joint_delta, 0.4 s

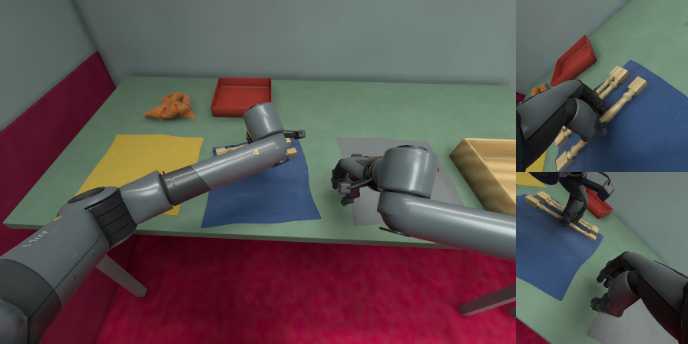R joints 27 85 -49 141 34 -62 73, 480 -206 63, 0 1 -100, 100 7 0, 32, tips 17 23 123, 26 71 125, 6 71 125, -15 71 121. L joints 55 21 -60 83 25 -82 72, 646 -14 19, -5 1 -100, -99 -11 5, 16, tips 16 -29 124, 25 -63 125, 6 -60 125, -13 -56 121. Torso joints 584. Base. Head 0 49. Camera 129 0 537, 66 0 -75, 0 -100 0

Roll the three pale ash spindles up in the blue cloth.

R500500500500500500500501t500500500i500500500m500500500r500500500 L500501500500500501499502t500502500i500498500m500498500r500499500 B500500500 E500500
